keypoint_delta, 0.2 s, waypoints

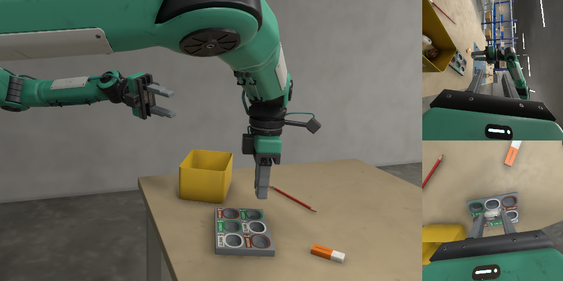R 116 297 690, 0 100 1, -1 1 -100, 39. L -97 160 873, 80 9 -60, -7 -96 -25, 44. Camera 404, 1 28 96, 100 -4 0

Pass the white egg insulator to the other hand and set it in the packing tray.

R499517500499500490499500510 L500500500500500500500500500
